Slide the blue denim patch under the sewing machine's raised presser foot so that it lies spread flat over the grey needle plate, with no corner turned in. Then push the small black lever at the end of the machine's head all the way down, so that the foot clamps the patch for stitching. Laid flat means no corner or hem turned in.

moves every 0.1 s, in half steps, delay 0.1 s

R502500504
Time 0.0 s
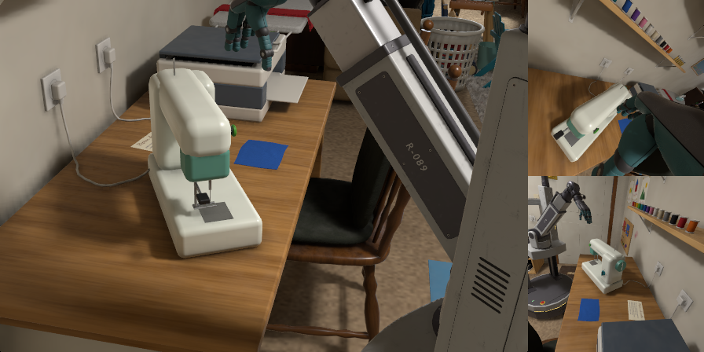C527 R495577511500600500444500583093t515490622i521603619m504605623r487605619l472601598e527545481

Rm500499500
Ri498500500m500485501r500493502l500498501
Ri496500500m500461494r500464501l501481507
Ri495500500m501442477r501441485l504457503
Rm502447465r503438464l509439482
Rm502468470r505459461l509450468
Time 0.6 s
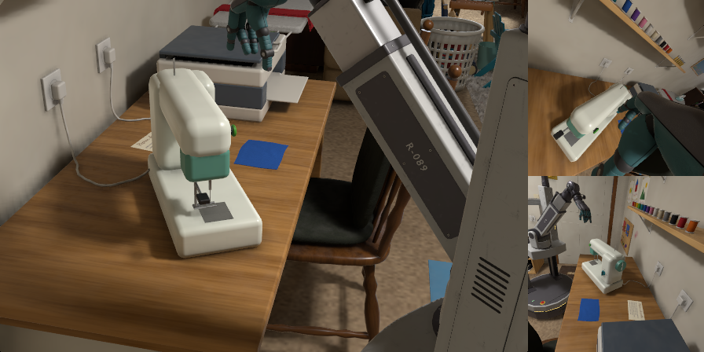C527 R495577511500600500444500583075t515490622i517603619m505557612r487560616l473573605e527545481

Ri499500500m501488483r503483471
Rm501497493r501497489l503492483
Rr500499495l502498494
R507506517500496500500t500504500i500497501r500499497l501499497
R519514540500488500500t500508500i500494502r500499497
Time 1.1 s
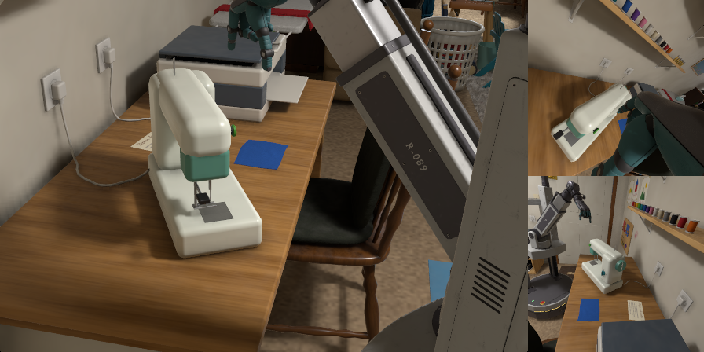C527 R495577511500600500444500583065t515490622i516603619m506537587r491532581l482533572e527545481

R532524565498482501500t500510500i499491503
R543532584498476501500t500511500i499490503
R548536592500472500500t500511500i499489502
R550536596502472499500t500506500i500499500
R547536595502474499500t501513500i501487502m500499498r500499497l501500498
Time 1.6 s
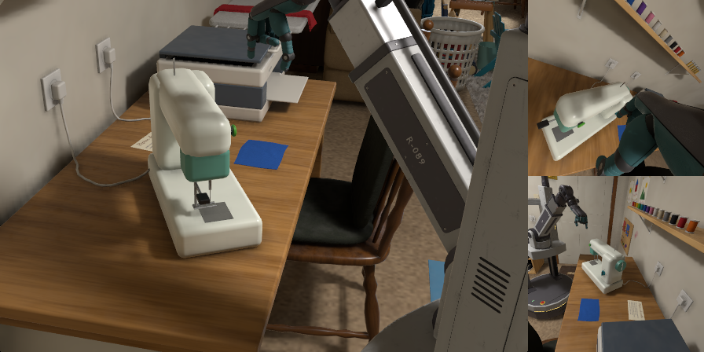C527 R504584530500600499428501570043t515505622i515590622m506537587r491532579l481532571e537551498

R547538595500472500500t500498500i500501500m499500500r500500499l501500500
R540542594500474500500t499500500i500497501
R532550595500474500500t499498500i499500500m500500501
R520558592501476497500i500498500
R508564590502478499500t500504500i500494501
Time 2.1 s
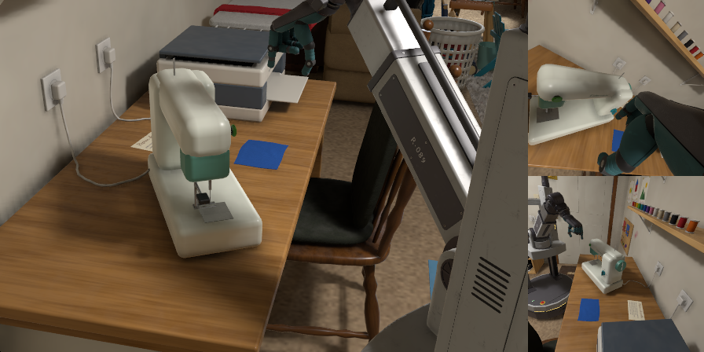C527 R515597557501600499412501548037t515509622i515586623m506536587r491532578l482532570e549561529

R498568586500480500500t502521497i502477499m500499497r500499497l501500498
R487572582500482500500t500501500i500501500m500501500r500499500l500500501
R481576578502484499500m500500501
R478576577502484499500i499513500r500500501
R478576577502484499500m500500501
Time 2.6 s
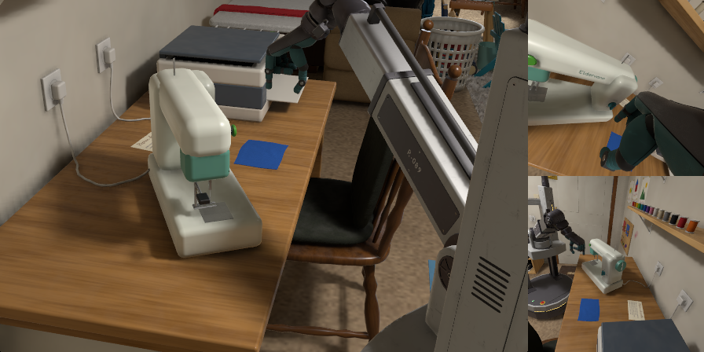C527 R512617579501600499405502532033t515512622i515584623m506536587r491531578l481532571e547577553

R477576577502484499500l501501500
R478576577500484500500
R478576577500484500500
R478576577502484499500
R478576575502482499500
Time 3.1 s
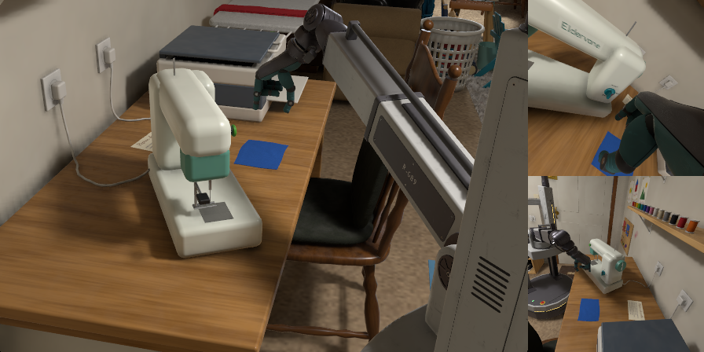C527 R506637599502600499401502516035t515510622i515585623m506536587r492531578l482532570e542593576

R480578574500484500500
R481580573501486502500
R482582569503488501500
R484586564502488499500
R489578550
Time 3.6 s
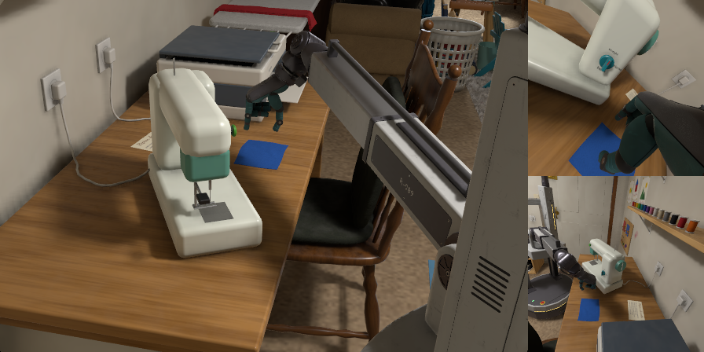C527 R501659618502600500400502503035t515510622i515585623m506536587r492531578l482532570e536611598

R493562534
R496540517
hold
R501502502
hold
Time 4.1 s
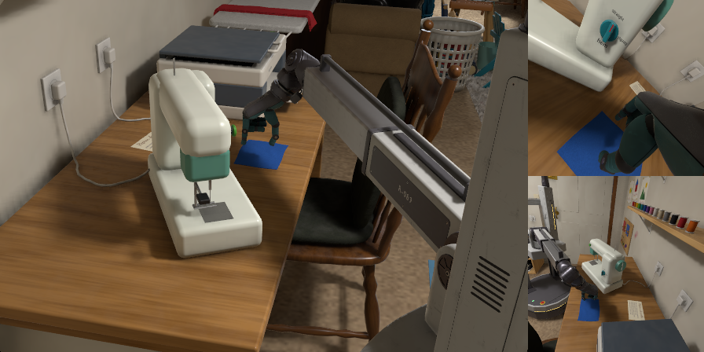C527 R500668623502600500400502502035t515510622i515585623m506536587r492531578l482532570e535619602

hold
R501514502500502500500
R502536504500506500500
R503552503500510500500
R503554503500512500500
R502542504500510500500
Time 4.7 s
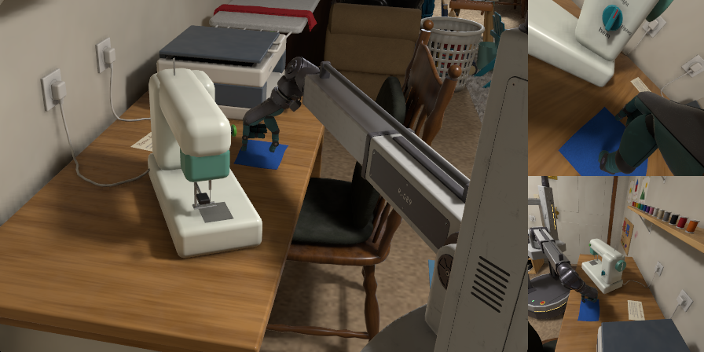C527 R500674623502600500400502506035t515510622i515585623m506536587r492531578l482532570e536625602

hold
hold
hold
R502506490500506500500
R507506475500514500500
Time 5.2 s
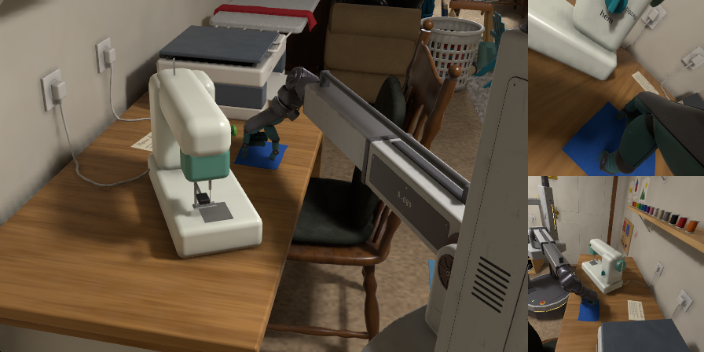C527 R500679624502600500401502511035t515510622i515585623m506536587r492531578l482532570e536629601

R511504454500522500500t502499500
R513504440500528500500
R514504431500532500500
R515504428498534501500t502499500
R513504429498534501500t502499500
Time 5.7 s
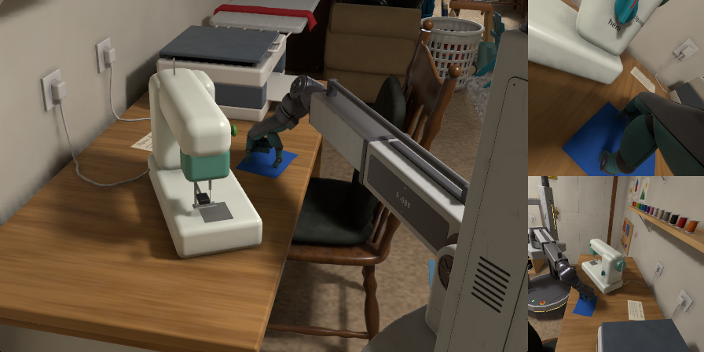C527 R503679612502600500405502531035t514510622i515585623m506536587r492531578l482532570e539629583

R511502430500534500500
R509502429500534500500t502499500
R508504427500536500500
R505504426500536500500
R503504427499534498500t501499501
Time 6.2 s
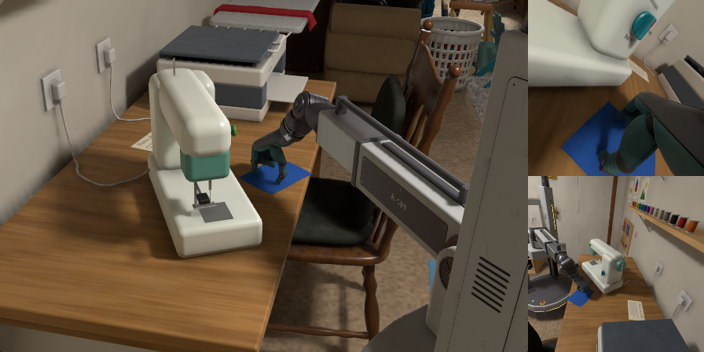C527 R506679593501600499420501559035t515510621i515585623m506536587r492531578l482532570e540629557

R502504428499534498500
R501504426500534500500
R500504435500530500500
R500504450498522501500t501498500
R498504470498514501500
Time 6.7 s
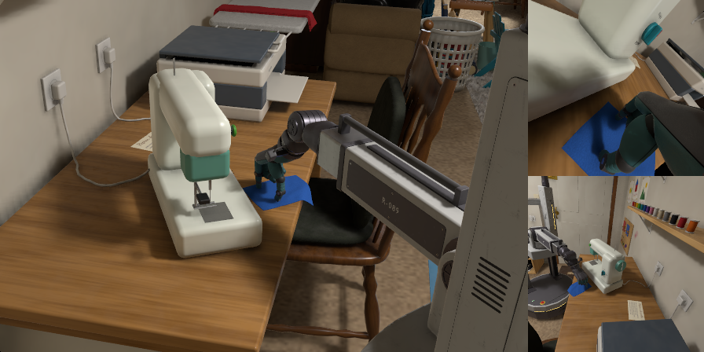C527 R507679574501600499441501581035t515511622i515585623m506536587r492531578l482532570e538629533

R499504487
hold
Rt501498501
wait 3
R500498500
R500488500e499486498
